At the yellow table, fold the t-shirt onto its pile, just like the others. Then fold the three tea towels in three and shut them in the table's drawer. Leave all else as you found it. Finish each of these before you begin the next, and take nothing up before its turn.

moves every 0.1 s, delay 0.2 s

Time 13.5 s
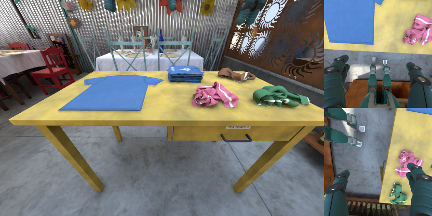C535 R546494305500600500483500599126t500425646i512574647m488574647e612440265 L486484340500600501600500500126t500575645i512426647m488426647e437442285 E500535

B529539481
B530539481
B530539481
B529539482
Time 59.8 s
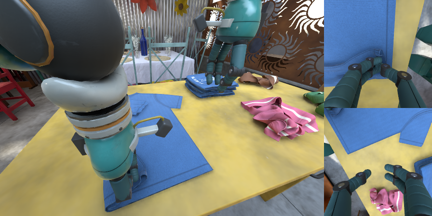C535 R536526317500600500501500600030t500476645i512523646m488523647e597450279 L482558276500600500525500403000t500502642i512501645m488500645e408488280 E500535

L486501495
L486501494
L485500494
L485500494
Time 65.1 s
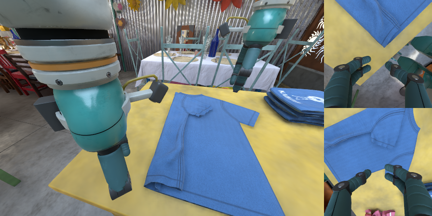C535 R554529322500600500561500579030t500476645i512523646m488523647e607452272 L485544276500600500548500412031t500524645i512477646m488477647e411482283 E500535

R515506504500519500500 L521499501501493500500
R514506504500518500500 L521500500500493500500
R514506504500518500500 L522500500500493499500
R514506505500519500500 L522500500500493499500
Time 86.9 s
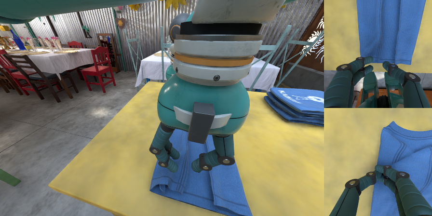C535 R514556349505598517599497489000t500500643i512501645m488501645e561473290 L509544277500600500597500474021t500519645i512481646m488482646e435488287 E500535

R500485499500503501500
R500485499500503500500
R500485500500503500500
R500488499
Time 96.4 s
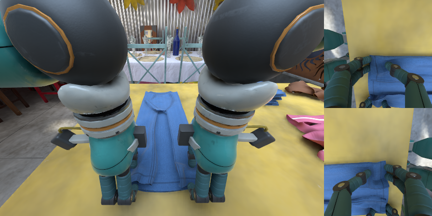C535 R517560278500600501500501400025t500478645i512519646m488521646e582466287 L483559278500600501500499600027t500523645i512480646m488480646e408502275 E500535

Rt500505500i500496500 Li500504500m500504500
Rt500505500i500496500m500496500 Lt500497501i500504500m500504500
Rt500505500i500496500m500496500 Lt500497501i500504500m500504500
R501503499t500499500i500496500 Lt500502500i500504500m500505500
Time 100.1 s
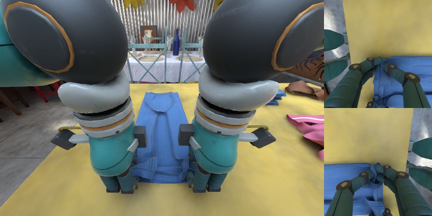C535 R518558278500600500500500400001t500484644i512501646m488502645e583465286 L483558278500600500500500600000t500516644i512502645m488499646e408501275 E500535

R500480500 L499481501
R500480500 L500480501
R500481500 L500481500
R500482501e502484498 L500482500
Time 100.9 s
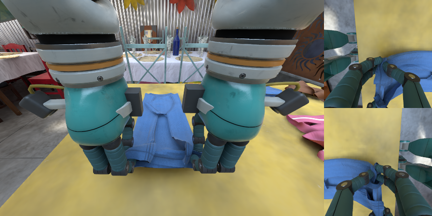C535 R518544278500600500500500400001t500484644i512501646m488502645e585454285 L482544278500600500500500600000t500516644i512502645m488499646e408494278 E500535

hold
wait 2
R500496500 L500495500
R500490500 L500489500
R500482500 L500482501
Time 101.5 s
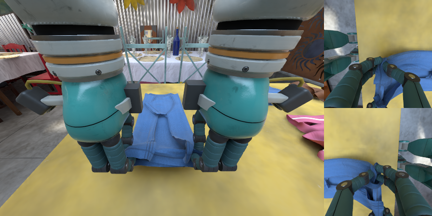C535 R518543278500600500500500400001t500484644i512501646m488502645e585454285 L482543278500600500500500600000t500516644i512502645m488499646e408493279 E500535

R501477501 L500477501e501477508
R501474502 L500474502e500468509
R500472503 L499473503e500473507
R500471504 L500472504e501480505
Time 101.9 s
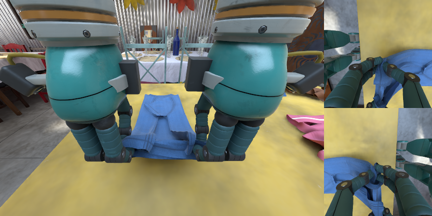C535 R518534279500600500500500400001t500484644i512501646m488502645e587448283 L483533279500600500500500600000t500516644i512502645m488499646e409484282 E500535

R500472505 L500472506e501475505
R500473509 L500473510e500468504
R501475512 L500475513e500473502
R500478516500500500500 L500478515
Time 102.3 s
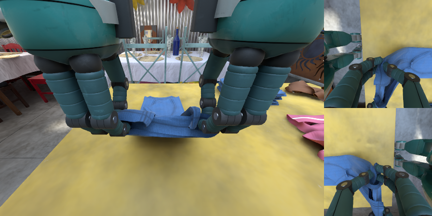C535 R518521282500600500500500400001t500484644i512501646m488502645e589440280 L483521282500600500500500600000t500516644i512502645m488499646e409473284 E500535

R500481517 L499481516
R500487514 L499487514
R500491510 L500491511
R500496505 L500495505
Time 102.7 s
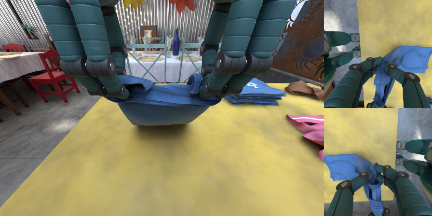C535 R518513288500600500500500400001t500484644i512501646m488502645e590437279 L482513288500600500500500600000t500516644i512502645m488499646e409467284 E500535

hold
R500500500
hold
hold
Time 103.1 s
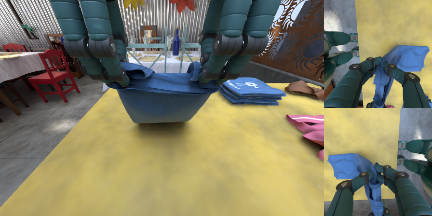C535 R518512289500600500500500400001t500484644i512501646m488502645e590437279 L482512289500600500500500600000t500516644i512502645m488499646e409466284 E500535

hold
R500501504 L500502504
R500503508 L500503508
R500504512 L500504512
R500505516 L500505516
R500507521 L500507521
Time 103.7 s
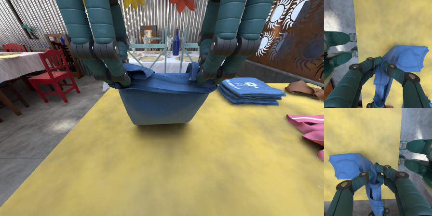C535 R517513293500600500500500400001t500484644i512501646m488502645e589438279 L482513293500600500500500600000t500516644i512502645m488499646e409467284 E500535

R500509524 L500509524
R500510526 L500510525
R500511526 L500511526
R500511525e493507505 L500511525
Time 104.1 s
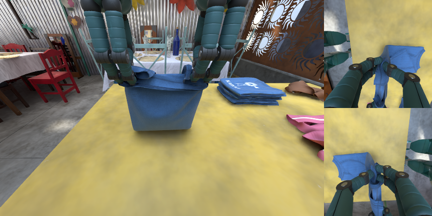C535 R518517302500600499500499400001t500484644i512501646m488502645e587442281 L482516302500600500500500600000t500516644i512502645m488499646e411469285 E500535

R500512525e492507505 L500512525500500500500
R500512525500500500500 L500513525
R500513524499500500500 L500513524499499500500
R500514524 L500513524
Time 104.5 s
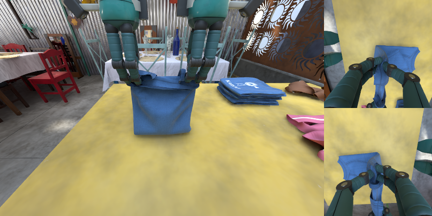C535 R518522313500600499500499400001t500484644i512501646m488502645e583446284 L482521313500600499500501600000t500516644i512502645m488499646e414471286 E500535

R500514524 L500514524499500500500
R500514524499500500500 L500515523
R500516523 L500516522
R500517522 L500517522500500500500
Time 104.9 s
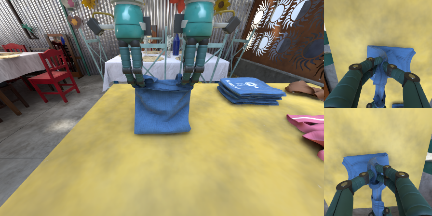C535 R518528324500600497500497400001t500484644i512501646m488502645e579452287 L482527323500600497500503600000t500516644i512502645m488499646e419474287 E500535

R500517522500500500500 L500517522499500500500
R500518521499500500500 L500517521499500500500
R500519521 L500518521499500500500i500515491
R500519520499501500500 L500519520499500500500
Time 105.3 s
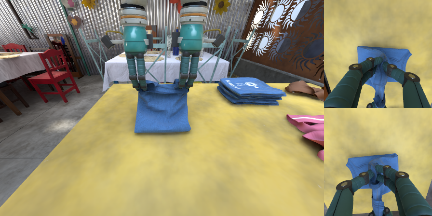C535 R518537334500600495501495400001t500484644i512501646m488502645e572459289 L482536334500600495500505600000t500516644i512502645m488499646e425476288 E500535

R500520519499501500500 L500520519
R500521518499500500500 L500521518500500500500
R500521517 L500521516
R500519514 L500518514500500500500
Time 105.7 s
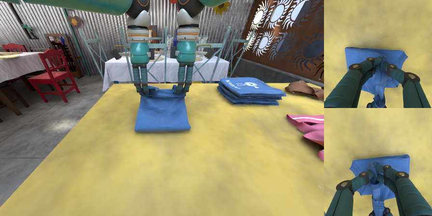C535 R518545342500600493500493400001t500484644i512501646m488502645e564467290 L482545342500600493500507600000t500516644i512502645m488499646e434480289 E500535

R500516510 L500515511
R500512507 L500511507
R500508505 L500509504
R500504503 L500505502
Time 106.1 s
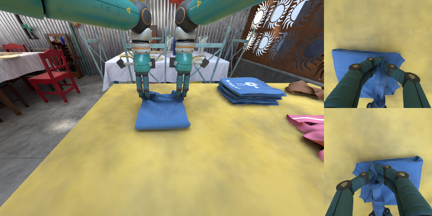C535 R518551346500600493500493400001t500484644i512501646m488502645e557473290 L482550346500600493500507600000t500516644i512502645m488499646e442482288 E500535

hold
hold
hold
hold
hold
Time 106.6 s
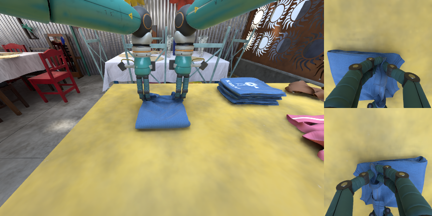C535 R518552347500600493500493400001t500484644i512501646m488502645e556474290 L482552347500600493500507600000t500516644i512502645m488499646e443483288 E500535

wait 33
R500500499 B501500500
R500500496 L500500497 B503500500
R500500494 L500500494 B506500500
R500500492 L499501491 B509500500
R500500490 L500501489 B512500500
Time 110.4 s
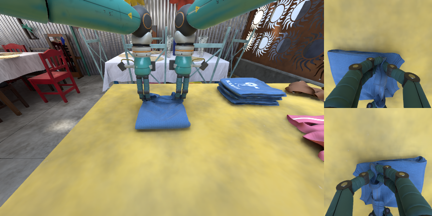C535 R517552345500600494500494400001t500484644i512501646m488502645e558473290 L482552345500600494500506600000t500516644i512502645m488499646e441483288 E500535

R500501488 L500500488 B513500500
R500500486 L500500487 B514500500
R500500486 L499500486 B514500500
R500499486 L500500486 B514500500
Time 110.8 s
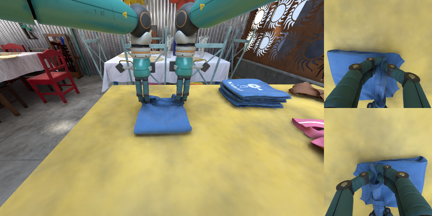C535 R517552339500600494500494400001t500484644i512501646m488502645e564471289 L482552339500600494500506600000t500516644i512502645m488499646e434484287 E500535

R500500488 L500500487 B513500500
R500500490 L500500490 B511500500
R500500492 L500500492 B508500500
R500499494 L500500494 B505500500
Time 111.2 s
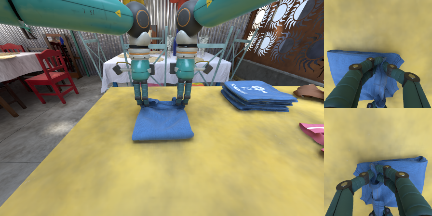C535 R518552334500600493500493400001t500484644i512501646m488502645e568469289 L482552334500600493500507600000t500516644i512502645m488499646e429484287 E500535

hold
hold
R500500499
hold
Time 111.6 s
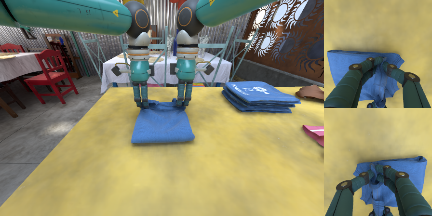C535 R518552333500600493500493400001t500484644i512501646m488502645e569469290 L482552333500600493500507600000t500516644i512502645m488499646e428485287 E500535

L500500500
hold
hold
R500501501501500500500t500521490i500484491m500486492 L500501501501500500500t500480491i500513492m500516491
R500503502503500500500t500514495i500495496m500496497 L500502502503500500500t500488496i500502497m500506496
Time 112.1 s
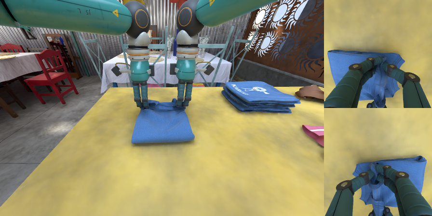C535 R517552333500600494500494400001t500484644i512501646m488502645e569469289 L482552333500600494500506600000t500516644i512502645m488499646e428485287 E500535

R500504504504500500500t500503500i500509500m500509501 L500504504504500500500t500498500i500487501m500491500
R500505506505500501500t500497501i500516501m500516502 L500504505505500500500t500504502i500481502m500484501
R500506508506500500500i500516501m500515501 L499505508506500500500i500481502m500484500
R500505510506500500500t500495501 L499505511506500500500t500505502i500489501m500488500
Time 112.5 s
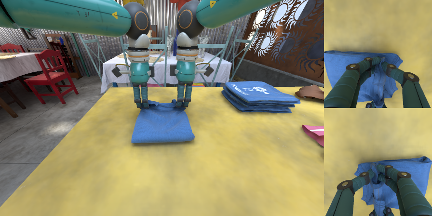C535 R518554335500600500500500400012t500483645i512512646m488513646e570469289 L482553335500600500500500600011t500516645i512489646m488488647e427485287 E500535

R499504512505500500500t500498500i500504500m500504500 L500504512505500500500i500496500m500496500
R500504513505500500500 L501503512505500500500t500501500
R500504513505500500500i500499500m500499500 L500503513505500500500
R500502513505500500500 L500502513505500500500m500501500
